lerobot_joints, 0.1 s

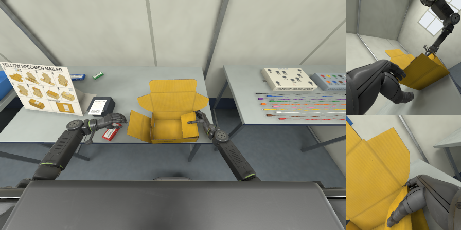R joints -5 22 -19 91 108 -13 -8, 492 -107 854, 34 92 -22, 94 -35 -3, 81, tips 15 -8 103, 17 82 106, 3 90 105, -11 91 102, -23 87 86. L joints 0 43 -7 76 132 -75 -104, 423 276 880, 24 -69 -69, -22 65 -73, 40, tips 13 -13 104, 17 -66 106, 3 -66 105, -10 -66 103, -23 -67 92. Torso joints 795. Base. Head 0 57. Camera 121 2 1451, 54 0 -84, 0 -100 0
{"right_j1.pos": -5.4, "right_j2.pos": 22.0, "right_j3.pos": -19.0, "right_j4.pos": 91.3, "right_j5.pos": 108.1, "right_j6.pos": -13.3, "right_j7.pos": -7.9, "right_grip.pos": 100, "right_thumb_x.pos": 14.9, "right_thumb_y.pos": -8.3, "right_thumb_z.pos": 102.7, "right_index_x.pos": 17.3, "right_index_y.pos": 81.9, "right_index_z.pos": 106.1, "right_middle_x.pos": 3.2, "right_middle_y.pos": 89.6, "right_middle_z.pos": 105.5, "right_ring_x.pos": -10.9, "right_ring_y.pos": 90.5, "right_ring_z.pos": 102.4, "right_little_x.pos": -23.4, "right_little_y.pos": 86.9, "right_little_z.pos": 86.3, "left_j1.pos": -0.2, "left_j2.pos": 43.1, "left_j3.pos": -6.6, "left_j4.pos": 75.5, "left_j5.pos": 132.0, "left_j6.pos": -75.1, "left_j7.pos": -104.2, "left_grip.pos": 50, "left_thumb_x.pos": 12.7, "left_thumb_y.pos": -13.1, "left_thumb_z.pos": 104.3, "left_index_x.pos": 17.4, "left_index_y.pos": -65.8, "left_index_z.pos": 105.8, "left_middle_x.pos": 3.3, "left_middle_y.pos": -65.6, "left_middle_z.pos": 105.3, "left_ring_x.pos": -10.0, "left_ring_y.pos": -65.7, "left_ring_z.pos": 102.5, "left_little_x.pos": -22.8, "left_little_y.pos": -67.0, "left_little_z.pos": 92.2, "t1.pos": 794.9, "forward.pos": 0.0, "left.pos": 0.0, "turn_left.pos": 0.0, "pan.pos": 0.3, "tilt.pos": 57.5}

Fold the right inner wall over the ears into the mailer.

{"right_j1.pos": -5.5, "right_j2.pos": 21.3, "right_j3.pos": -18.3, "right_j4.pos": 90.8, "right_j5.pos": 108.3, "right_j6.pos": -14.2, "right_j7.pos": -9.1, "right_grip.pos": 97, "right_thumb_x.pos": 10.2, "right_thumb_y.pos": -6.2, "right_thumb_z.pos": 102.9, "right_index_x.pos": 17.0, "right_index_y.pos": 79.1, "right_index_z.pos": 106.4, "right_middle_x.pos": 3.3, "right_middle_y.pos": 89.9, "right_middle_z.pos": 105.5, "right_ring_x.pos": -10.7, "right_ring_y.pos": 90.0, "right_ring_z.pos": 101.9, "right_little_x.pos": -23.5, "right_little_y.pos": 88.3, "right_little_z.pos": 86.0, "left_j1.pos": 0.3, "left_j2.pos": 42.3, "left_j3.pos": -7.1, "left_j4.pos": 74.4, "left_j5.pos": 131.4, "left_j6.pos": -75.7, "left_j7.pos": -104.9, "left_grip.pos": 50, "left_thumb_x.pos": 12.5, "left_thumb_y.pos": -12.9, "left_thumb_z.pos": 104.3, "left_index_x.pos": 17.4, "left_index_y.pos": -65.9, "left_index_z.pos": 105.8, "left_middle_x.pos": 3.2, "left_middle_y.pos": -65.6, "left_middle_z.pos": 105.3, "left_ring_x.pos": -10.0, "left_ring_y.pos": -65.8, "left_ring_z.pos": 102.5, "left_little_x.pos": -22.7, "left_little_y.pos": -67.2, "left_little_z.pos": 92.2, "t1.pos": 794.8, "forward.pos": 0.0, "left.pos": 0.0, "turn_left.pos": 0.0, "pan.pos": 0.3, "tilt.pos": 57.5}
